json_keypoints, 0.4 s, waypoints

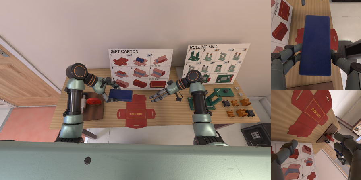R 445 -115 929, -10 75 -65, -69 43 59, 79, tips 0 -49 145, 12 48 147, -12 48 147. L 425 114 977, -3 -61 -79, -100 5 0, 52, tips 0 35 145, 12 -35 146, -12 -35 146. Base. Camera 120 0 1543, 51 1 -86, 2 -100 0
{"right": {"points": [456.7, -205.1, 1007.1, 479.3, -136.2, 899.3, 411.0, -93.9, 957.9], "thumb": [0.0, -48.8, 145.4], "index": [11.5, 47.7, 146.6], "middle": [-11.5, 47.7, 146.6]}, "left": {"points": [428.3, 187.7, 1071.3, 388.7, 115.8, 976.6, 460.8, 112.3, 976.6], "thumb": [0.0, 34.7, 144.7], "index": [11.5, -34.6, 146.2], "middle": [-11.5, -34.6, 146.1]}, "base": [0.0, 0.0, 0.000]}

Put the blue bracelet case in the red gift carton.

{"right": {"points": [456.1, -205.7, 1007.6, 478.8, -137.1, 899.6, 410.3, -94.6, 958.2], "thumb": [0.0, -49.1, 145.4], "index": [11.5, 47.6, 146.6], "middle": [-11.5, 47.6, 146.6]}, "left": {"points": [427.6, 186.9, 1071.8, 395.5, 114.5, 977.2, 452.8, 111.7, 977.3], "thumb": [0.0, 15.0, 139.9], "index": [11.5, -18.0, 143.1], "middle": [-11.5, -18.1, 143.1]}, "base": [-32.2, -60.4, 0.069]}
